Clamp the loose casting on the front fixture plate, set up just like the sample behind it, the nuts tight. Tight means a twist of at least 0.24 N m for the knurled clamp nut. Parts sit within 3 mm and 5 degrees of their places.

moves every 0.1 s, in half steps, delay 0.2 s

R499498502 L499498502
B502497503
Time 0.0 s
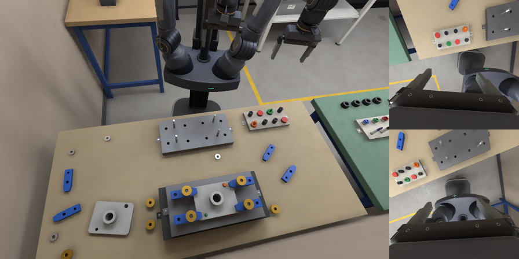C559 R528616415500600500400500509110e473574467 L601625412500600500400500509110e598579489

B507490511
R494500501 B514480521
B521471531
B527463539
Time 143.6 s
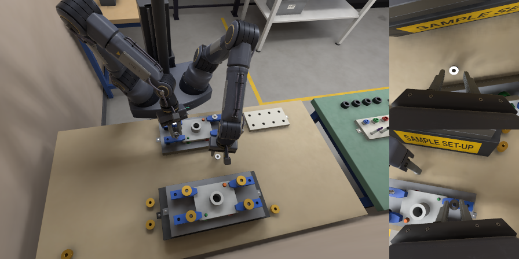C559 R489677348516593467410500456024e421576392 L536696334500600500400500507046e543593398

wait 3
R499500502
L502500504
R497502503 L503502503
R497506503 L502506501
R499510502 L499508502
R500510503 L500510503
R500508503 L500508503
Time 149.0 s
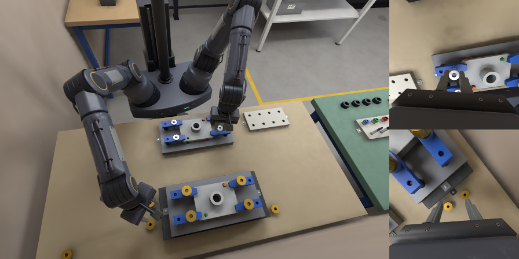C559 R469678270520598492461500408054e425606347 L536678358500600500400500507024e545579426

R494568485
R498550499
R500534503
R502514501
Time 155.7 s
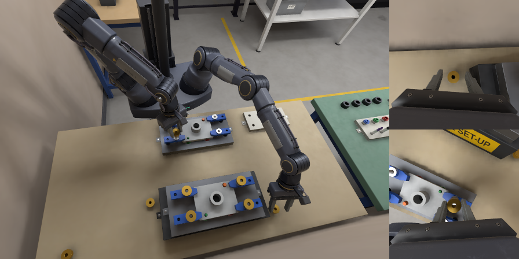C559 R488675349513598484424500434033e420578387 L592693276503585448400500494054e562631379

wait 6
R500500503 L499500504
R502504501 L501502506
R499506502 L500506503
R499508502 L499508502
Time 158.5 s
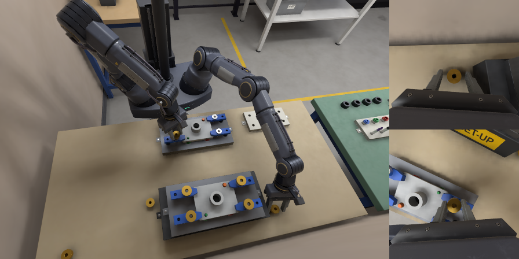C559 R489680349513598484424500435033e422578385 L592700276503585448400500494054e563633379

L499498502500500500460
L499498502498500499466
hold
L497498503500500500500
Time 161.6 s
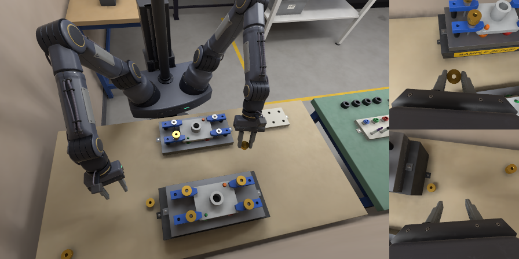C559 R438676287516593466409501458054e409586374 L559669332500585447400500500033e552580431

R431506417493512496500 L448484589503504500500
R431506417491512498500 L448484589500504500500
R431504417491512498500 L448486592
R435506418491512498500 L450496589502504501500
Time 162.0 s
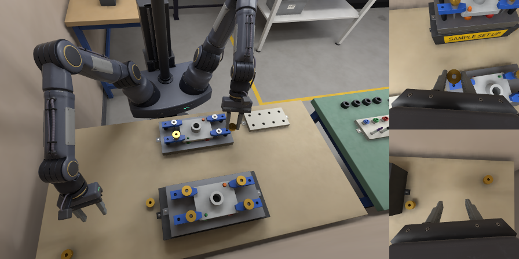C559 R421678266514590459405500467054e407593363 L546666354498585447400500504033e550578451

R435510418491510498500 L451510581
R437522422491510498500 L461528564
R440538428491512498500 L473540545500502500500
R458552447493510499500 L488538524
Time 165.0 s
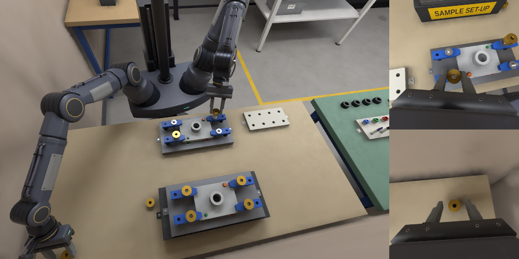C559 R398696238510585449402500481054e402623342 L533675377497585447400500507033e549580470

R500508503 L500510503
R500508503 L500510503
R500508503 L500510503
R500508503 L500508503
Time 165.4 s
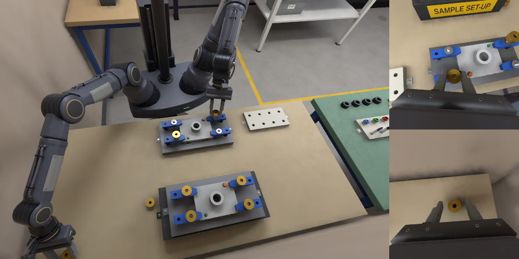C559 R398698237510585449402500481054e401624342 L533678377496585447400500507033e549580468

R500498503 L500498503
hold
hold
hold
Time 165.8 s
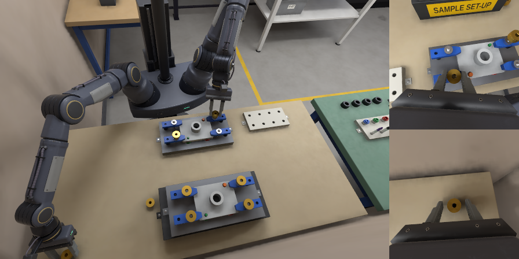C559 R398700237510585449402500481054e401624341 L532679377497585447400500507033e549579466

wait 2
L500498503500500500513
R500502503
R500508503497500500460
R502506501497500500460
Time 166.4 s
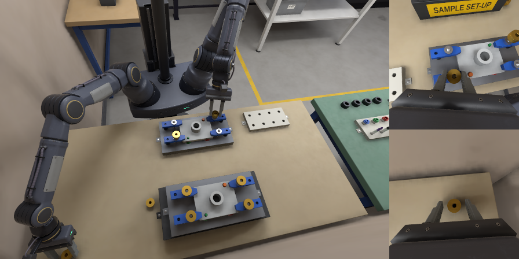C559 R398699237510585449402500481054e401624341 L532679377497585447400500507033e549579466

R502500501500500500460
hold
R500498503500500500460
R500496503500500500466
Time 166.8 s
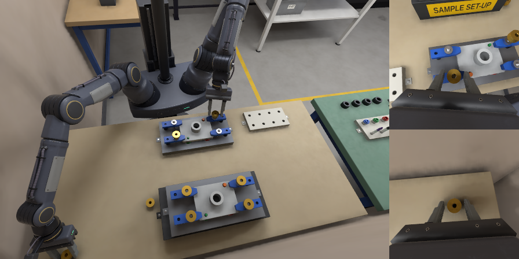C559 R398701237510585448402500481048e401624341 L532679377497585447400500507046e549579467

hold
hold
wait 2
R507480511 L502482501
R514462524500498500500 L509466502500500500504
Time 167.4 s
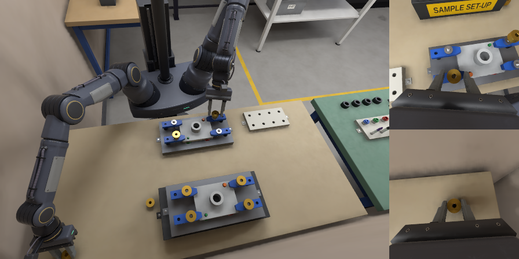C559 R398701237510585449402500481033e401625341 L532679377497585447400500507046e549579466

R532454552500494500500 L537462499506500499500
R549462576500492500500 L568470496514498499500
R558470587500490500500 L589480493518498500500
R562476592500488500500 L600492492521498499500
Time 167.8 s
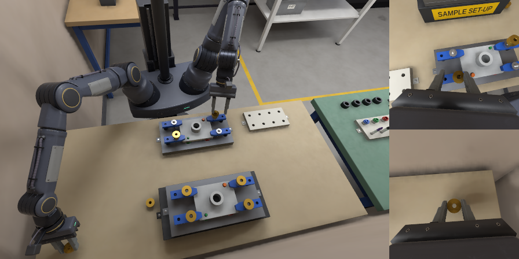C559 R403694245511585449402500478033e401616346 L538673376497587450400500506048e549581471

R565478595500488500500 L604498493524498499500
R562480595500490500500 L604500493524498499500
R562480595503490500500 L607502492523498498500
R560480594503488500500 L604502493523498498500
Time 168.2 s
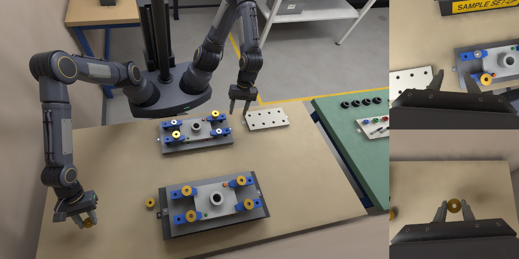C559 R416689265515585449404499470033e402599359 L559671374497594465400499505050e549579464

R560480594500488500500 L604502493523498498500
R559480592500488500500 L602502493523498498500
R560480594501490498500 L602504493523498498500
R562480595501490498500 L597508492521498497500
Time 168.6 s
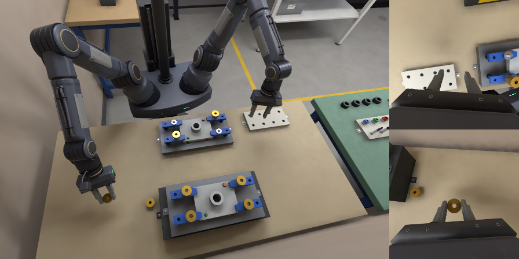C559 R430685285519585451407499463033e404588373 L582672372498598482400499504050e551578447

R560480594502488501500 L585518495518498497500
R562478595502488501500 L568526496516498500500
R560480594500490500500 L541526497508498499500
R560480594500490500500 L517522498
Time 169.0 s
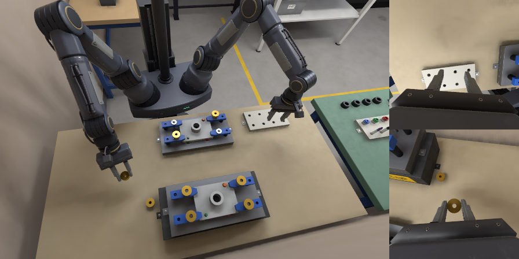C559 R443681305523585453411499455033e406581386 L602675370500600498400500502050e557583429

R559480592501488498500 L503512503
R560480594501488498500 L499504502
R560482594500490500500
R560482594500490500500
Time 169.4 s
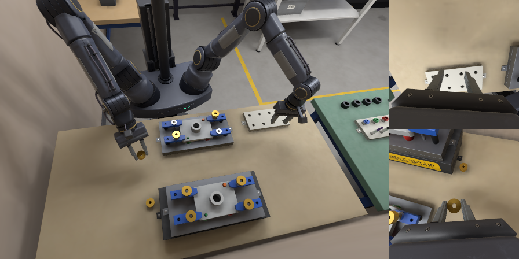C559 R457677325527585455415500448033e404578399 L606679370500600500400500502050e560586423

R560482591500488500500
R560480594500488500500
R562482595503490500500
R560486591501490498500
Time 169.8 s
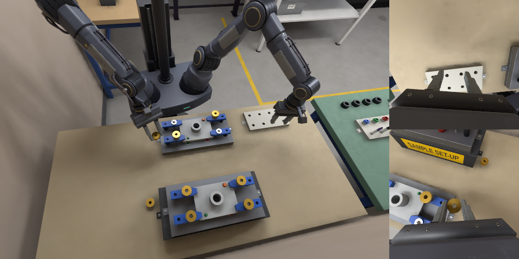C559 R470673345531585457419499441033e399578406 L606679369500600500400500502050e560586423

R554496583500490500500
R543506567500490500500
R528516544
R513520521503498500500
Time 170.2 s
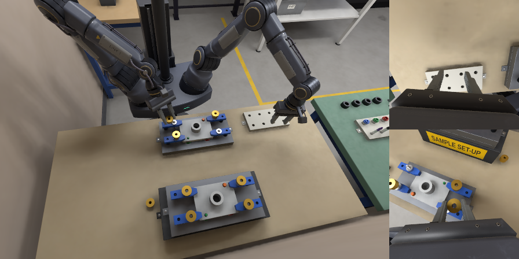C559 R481671362533585459423499437033e399578406 L606679369500600500400500502050e560586423

R504512508 L499498502
R499504504
hold
hold
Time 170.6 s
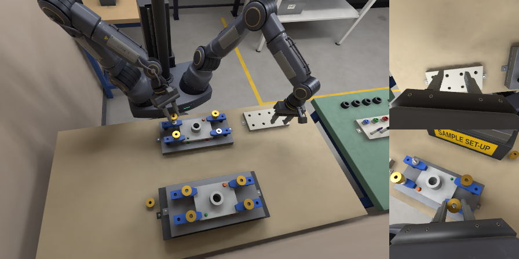C559 R485674368534585460424500434033e403577402 L606679369500600500400500502050e560586423

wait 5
R497500500 L497498500
hold
R497500500 L497498500
hold
hold
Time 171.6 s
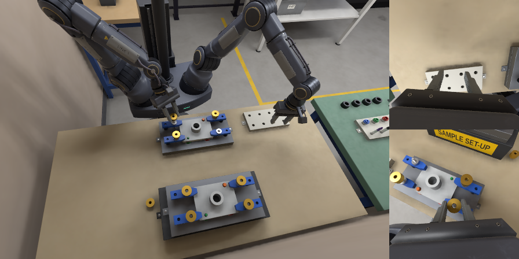C559 R485674368534585461424500434033e404577402 L606679369500600500400500502050e560586423

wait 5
R499502502
R499508502
R499510502
R497510503
R497508503
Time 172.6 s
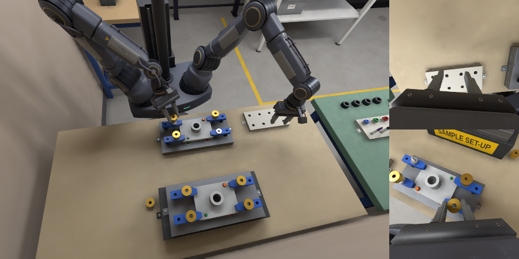C559 R485676368534585461425500434033e404577402 L606679369500600500400500502050e560586423

R499508502
R499510502
R499512502
R497510503500500500500
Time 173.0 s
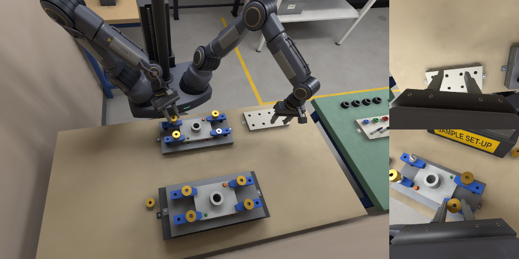C559 R485678368534585460425500434033e406577401 L606679369500600500400500502050e560586423

hold
R497498503
hold
hold
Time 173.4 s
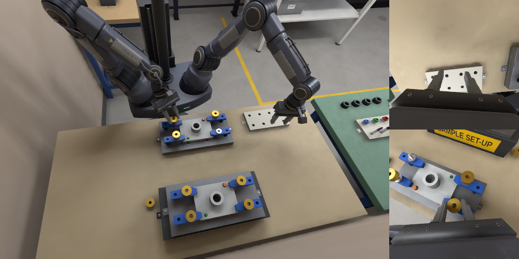C559 R485679368535585460425500434033e408577400 L606679369500600500400500502050e560586423

hold
hold
hold
R497498503500500500513
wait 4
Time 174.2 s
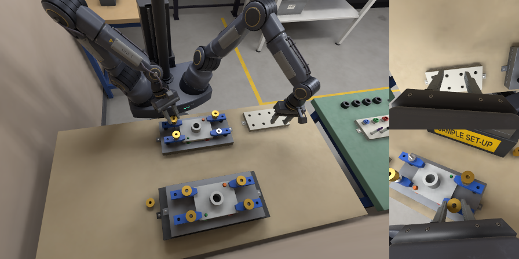C559 R485679368535585460425500434033e408577400 L606679369500600500400500502050e560586423

hold
R497490500
R498472499
R496460483502496501508
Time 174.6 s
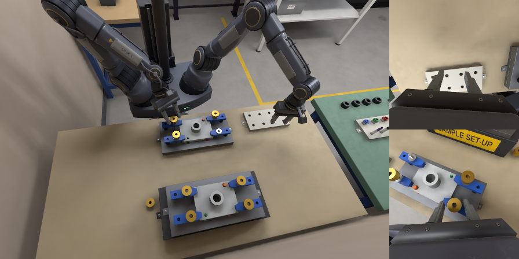C559 R485679368534585460425500434046e407577400 L606679369500600500400500502050e560586423

R490460456506488505500
R482472428510482510500
R478488410511476512500
R478504407513474513500
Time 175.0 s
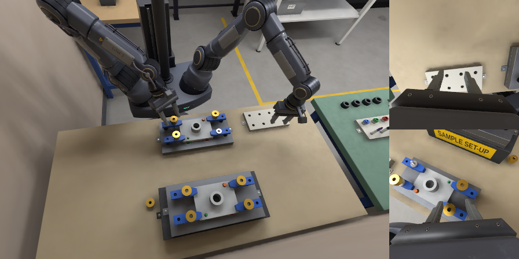C559 R484671361534587465428500430054e402578403 L606679369500600500400500502050e560586423

R476512403511472515500
R476514400510472516500
R475512402507472516500
R475512404507474516500
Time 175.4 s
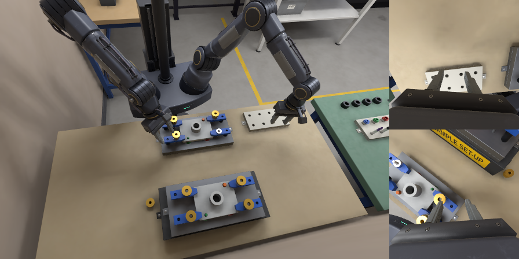C559 R480672343531593478441501419054e408578396 L606679369500600500400500502050e560586423

R475512402507474516500
R476514400504474517500
R476512403504474517500
R475514404504474517500
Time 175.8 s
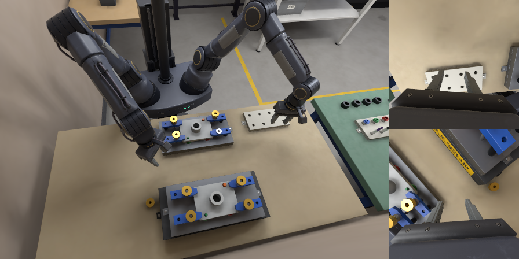C559 R474675317521597492461501408054e416582379 L606679369500600500400500502050e560586423

R476518403503474518500
R477528406502474520500
R477540414500476518500
R481554432500480513500
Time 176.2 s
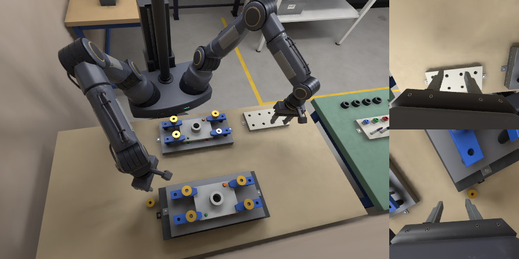C559 R468679296509600499480501402054e424592362 L606679369500600500400500502050e560586423

R487562459499488507500
R495556481499494504500
R497542495
R499522502
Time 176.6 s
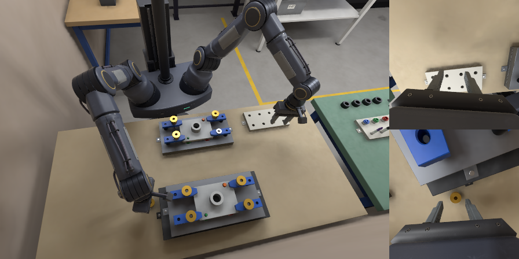C559 R465690283501600501492501400054e431604349 L606679369500600500400500502050e560586423

R500508503
hold
hold
R499498502
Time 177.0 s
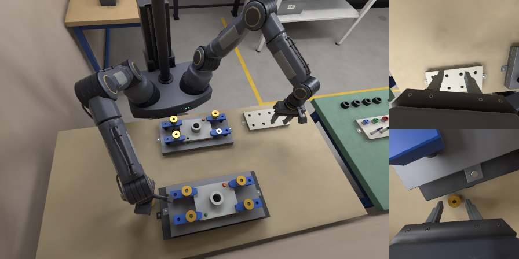C559 R465696283500600500493500400054e432607347 L606679369500600500400500502050e560586423

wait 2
R499512502
R497524500
R497526500
R499520502
R499510502
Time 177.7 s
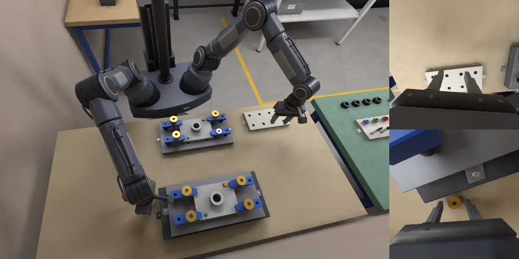C559 R465699282500600500493500400054e432608346 L606679369500600500400500502050e560586423

R499502502
hold
R499498502498500499460
R499498502500500500460
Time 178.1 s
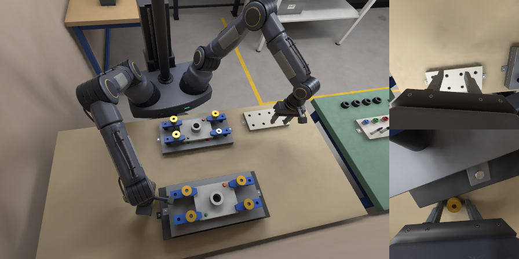C559 R465702282500600500493500400054e432609345 L606679369500600500400500502050e560586423

R499498502500500500460
R499500502500500500460
R499498502500500500466
hold
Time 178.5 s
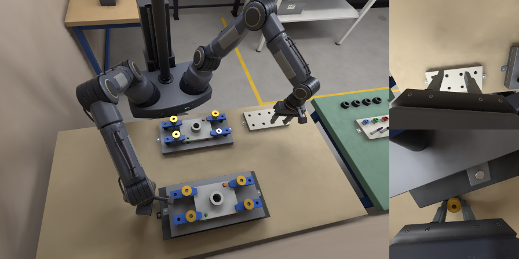C559 R465702282500600500493500400033e432609345 L606679369500600500400500502050e560586423

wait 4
R499478502
R499454502
R500426503
R502408507500498500500
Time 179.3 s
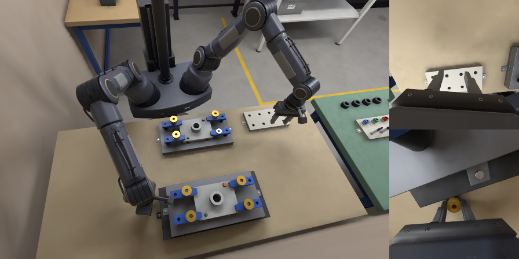C559 R465701282500600500493500400033e432609346 L606679369500600500400500502050e560586423

R518406522500488500500
R535420539500478500500
R551442558500470500500
R564460571500466500500
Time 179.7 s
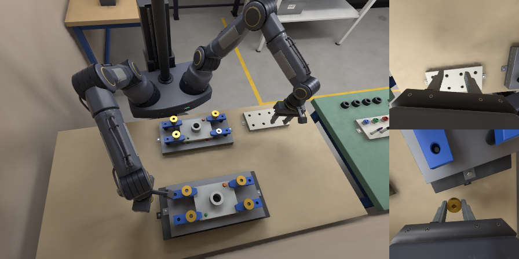C559 R467682284500600500497500400033e431602351 L606679369500600500400500502050e560586423

R569478577500464500500
R569486577500462500500
R567488576500464500500
R569490577500464500500
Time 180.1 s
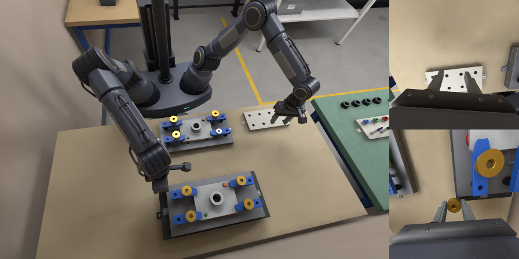C559 R480673298500600500522500402033e433595358 L606679369500600500400500502050e560586423

R569490580500462500500
R567488579501464498500
R570488578501464498500
R569490577500464500500
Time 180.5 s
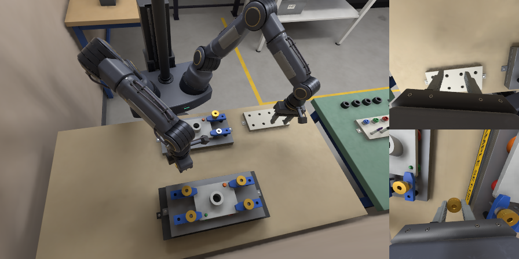C559 R495671315500600499548499412033e437591363 L606679369500600500400500502050e560586423

R569490577500462500500
R569490577500462500500
R569490577500464500500
R567492576500464500500
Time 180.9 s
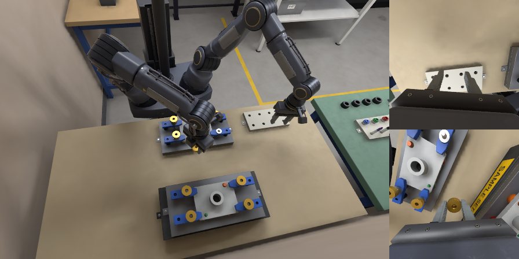C559 R511669331500600499571500429033e443590366 L606679369500600500400500502050e560586423

R567496579501462498500
R566504575501464498500
R553520562500472500500
R538532545500480500500
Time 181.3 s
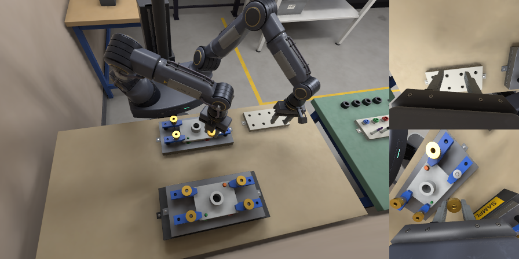C559 R527668348500600500588500452033e453591368 L606679369500600500400500502050e560586423

R521532528501488498500
R507524511
R497512503
R497504500
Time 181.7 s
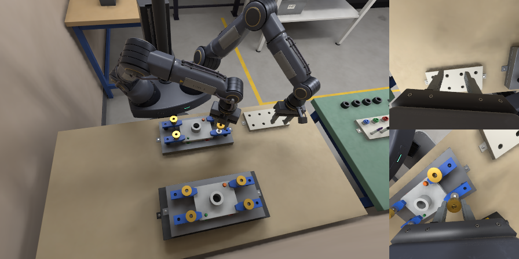C559 R536673358500600500594500467033e461595369 L606679369500600500400500502050e560586423

hold
hold
R496498502
hold
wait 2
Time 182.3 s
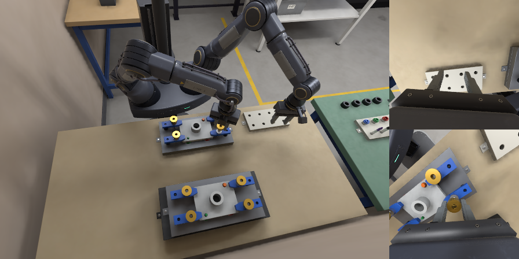C559 R536676359500600500594500467033e462595369 L606679369500600500400500502050e560586423

hold
R497500500
R497504500
R497508500
R499508502
R499506502
R497506500
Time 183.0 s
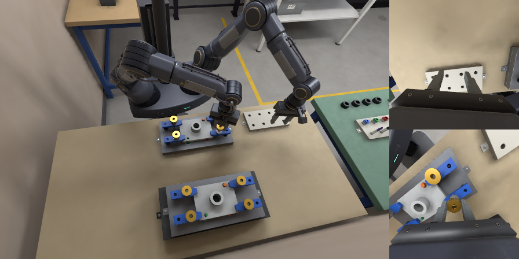C559 R536677358500600500594500467033e462595369 L606679369500600500400500502050e560586423

R496506502
R496506502
R499506502
R499508502
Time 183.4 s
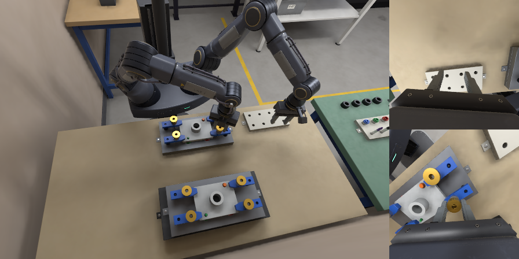C559 R536679358500600500594500467033e462596368 L606679369500600500400500502050e560586423

R499506502
R497498500
hold
hold
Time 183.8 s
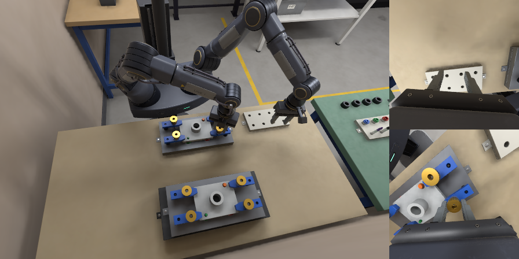C559 R536680358500600500594500467033e463596368 L606679369500600500400500502050e560586423

R499498502
hold
hold
R499498502500500500513
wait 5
